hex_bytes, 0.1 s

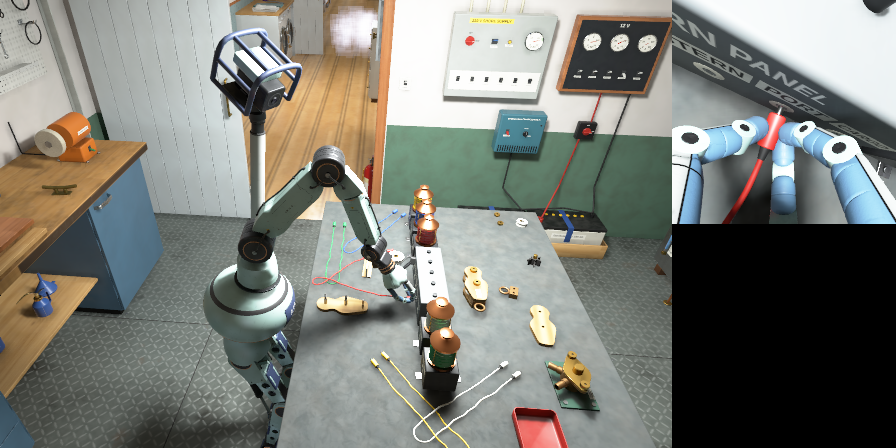R 279 1147 1195, 55 82 -12, -13 -6 -99, 6, tips 0 -22 145, 5 0 147, -4 2 147. Base. Camera 1196, 1 57 82, 100 -1 0

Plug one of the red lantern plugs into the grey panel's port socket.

800800800800800800D7D800800800800800800800800800800800800
